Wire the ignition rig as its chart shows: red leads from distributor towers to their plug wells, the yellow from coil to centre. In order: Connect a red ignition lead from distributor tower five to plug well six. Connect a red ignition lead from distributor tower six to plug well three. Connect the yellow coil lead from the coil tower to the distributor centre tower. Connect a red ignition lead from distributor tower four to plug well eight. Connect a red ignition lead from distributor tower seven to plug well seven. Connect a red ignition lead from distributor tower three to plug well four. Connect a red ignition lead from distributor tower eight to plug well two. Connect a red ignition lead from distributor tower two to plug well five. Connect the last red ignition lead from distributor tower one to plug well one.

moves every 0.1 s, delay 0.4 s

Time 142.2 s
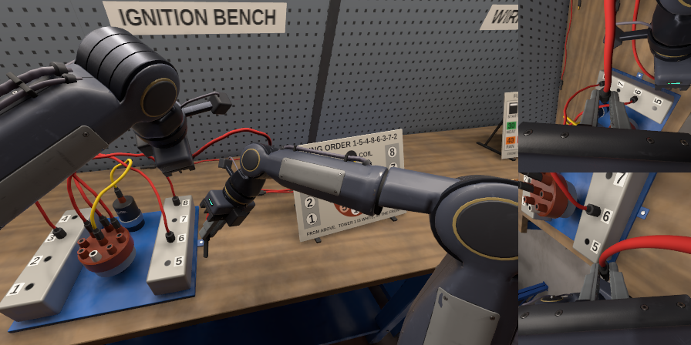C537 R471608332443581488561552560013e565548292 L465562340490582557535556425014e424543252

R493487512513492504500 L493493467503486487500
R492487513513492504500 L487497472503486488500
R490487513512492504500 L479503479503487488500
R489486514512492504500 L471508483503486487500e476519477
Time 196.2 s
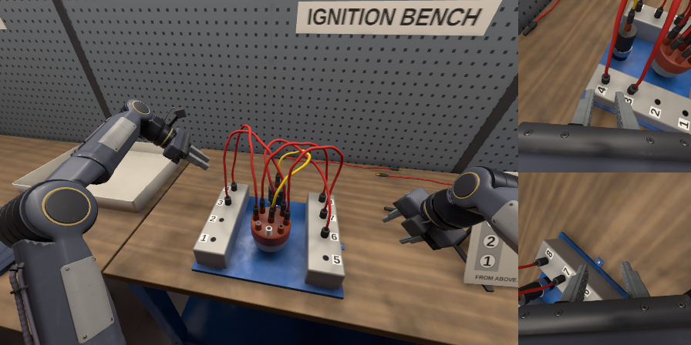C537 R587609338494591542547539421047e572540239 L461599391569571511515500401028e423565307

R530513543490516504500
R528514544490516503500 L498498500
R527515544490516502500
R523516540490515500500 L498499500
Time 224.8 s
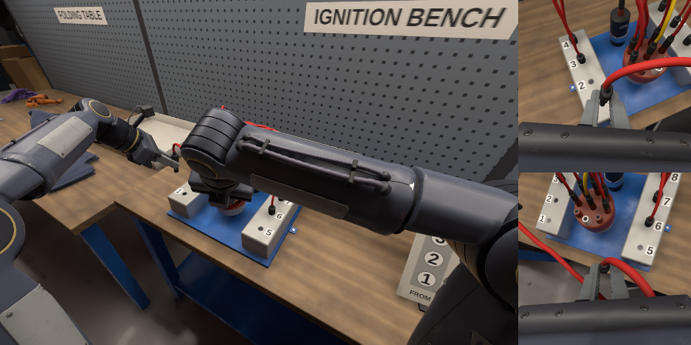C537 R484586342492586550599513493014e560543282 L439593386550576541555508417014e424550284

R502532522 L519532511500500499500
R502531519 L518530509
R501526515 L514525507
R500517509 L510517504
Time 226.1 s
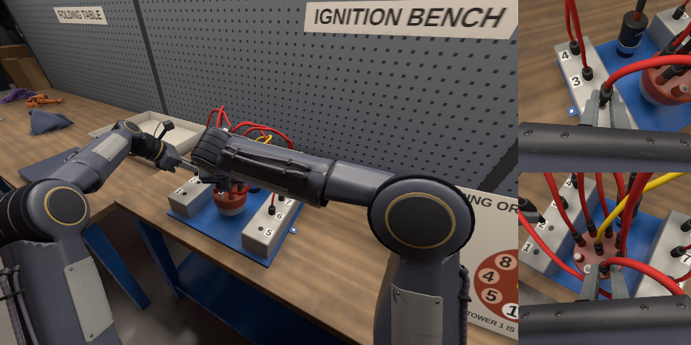C537 R481602371498581558600500502014e549550297 L447611402560571537552500414014e423562303

hold
hold
hold
hold
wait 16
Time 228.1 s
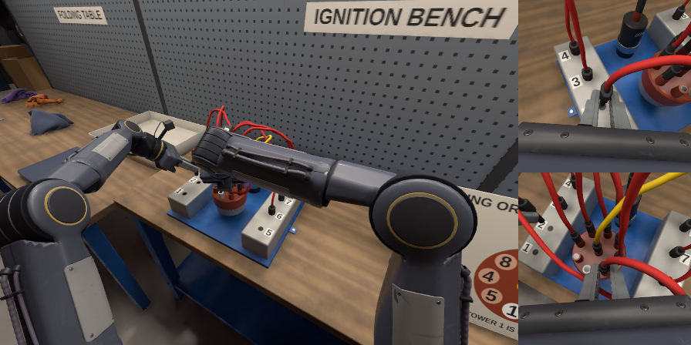C537 R481602371498581558600500502014e550550297 L447611402560571537552500414014e423562303

hold
hold
hold
hold
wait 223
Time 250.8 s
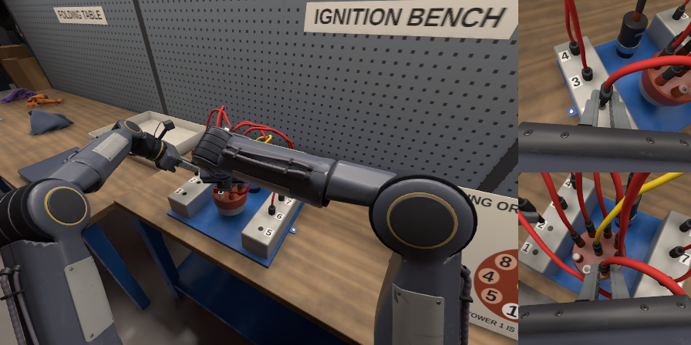C537 R481602371498581558600500502014e550550297 L447611402560571537552500414014e423562303

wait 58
R501500499501500499500
R501502499501500498500
R500504499500500497500
R500504500500500497500
R500504500
R501504499 L502499498
R501504498
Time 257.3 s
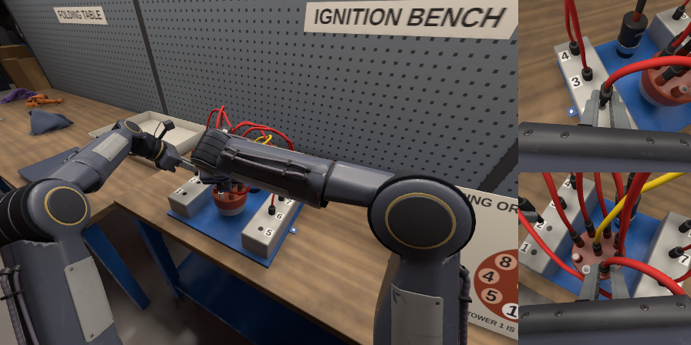C537 R481602371500581559600498502014e549550297 L447611402560571537552500414014e423562303

R501504499
R501504499
R501505499
R501506499e501503505
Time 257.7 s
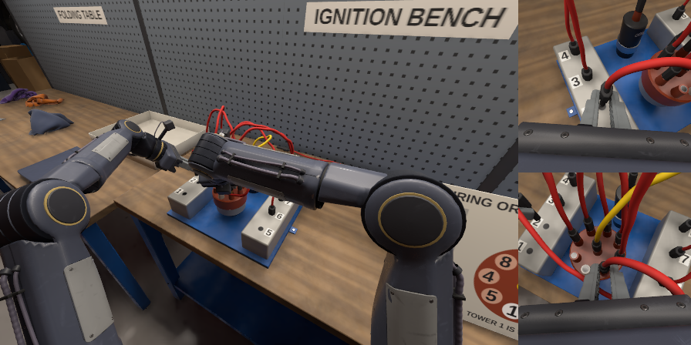C537 R481604371502581559600496502014e548551297 L447611402560571537552500414014e423562303

R501507499
R501507499
R501507499
R501509500
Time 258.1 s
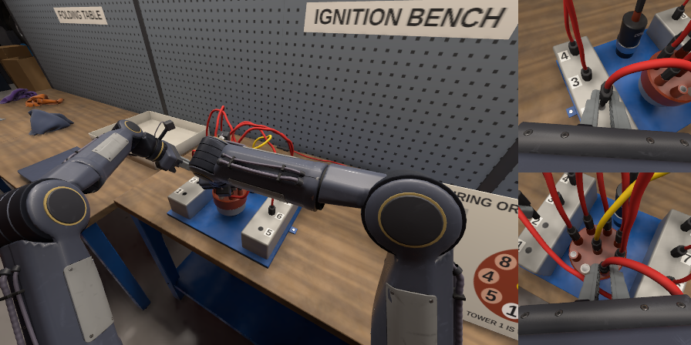C537 R481606371502581559600496502014e548551297 L447611402560571537552500414014e423561303

R501510500
R501512500
R501512500
R501510499
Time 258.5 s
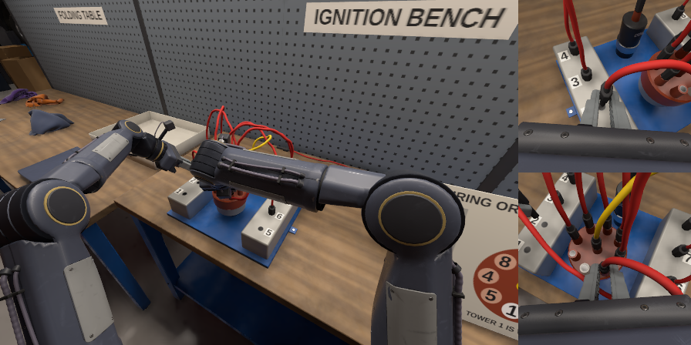C537 R481607371501580560600496502014e548551298 L447611402560571537552501414014e423562303

hold
R501509499498500499500
R501507500
R501505500
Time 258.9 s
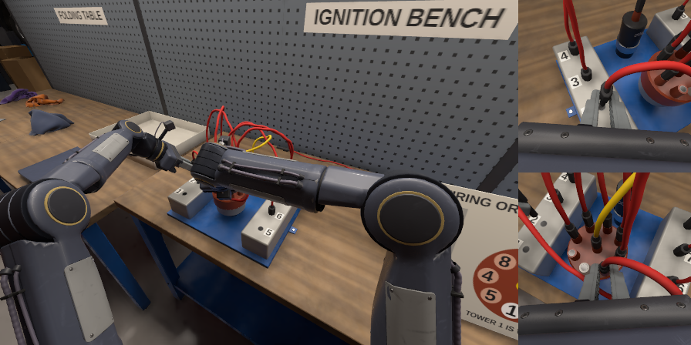C537 R481608371501580560600497502014e548552299 L447611402560571537552501414014e423562303

R501503499
R501501499
R501499499
R501498499
hold
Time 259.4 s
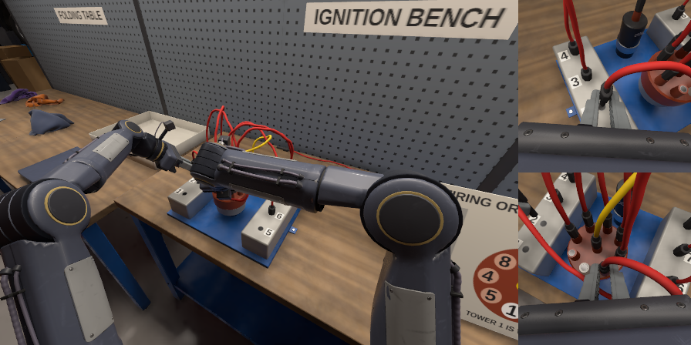C537 R481608371502580560600496502014e548552299 L447611402560571537552500414014e423562303

L501499499
hold
hold
hold
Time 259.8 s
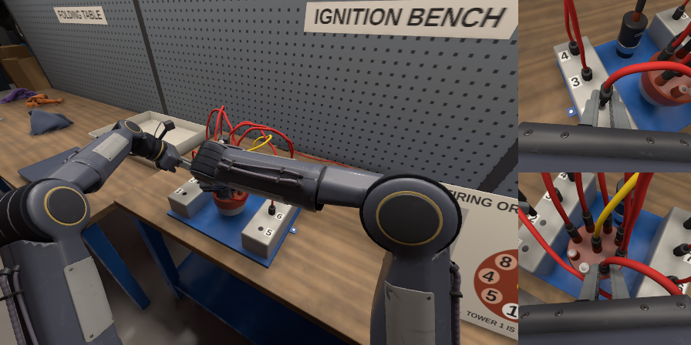C537 R481608371502581559600496502014e548552298 L447611402560571537552500414014e423561303

R501498499500500500510
R501498499500500500509
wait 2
R501499498
R501494495 L501501499
R501488490 L501502499499500499500
R501483486 L501504498
